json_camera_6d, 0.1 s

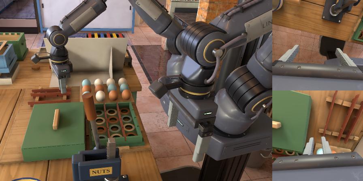R -306 -8 1010, -6 87 50, -48 -46 75, 22. L 110 107 553, -6 86 50, -33 -49 81, 110. Base. Camera 631, 6 -86 -50
{"right": {"position": [-0.306, -0.008, 1.010], "rotation": [-0.875, 0.196, -0.443, -0.481, -0.460, 0.746], "gripper": 0.022}, "left": {"position": [0.110, 0.107, 0.553], "rotation": [-0.942, 0.118, -0.316, -0.331, -0.490, 0.806], "gripper": 0.110}, "base": [0.000, 0.000, 0.000]}

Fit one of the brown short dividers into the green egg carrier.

{"right": {"position": [-0.327, -0.008, 1.015], "rotation": [-0.940, 0.118, -0.321, -0.337, -0.486, 0.806], "gripper": 0.022}, "left": {"position": [0.110, 0.107, 0.553], "rotation": [-0.942, 0.117, -0.316, -0.331, -0.490, 0.806], "gripper": 0.110}, "base": [0.000, 0.000, 0.000]}
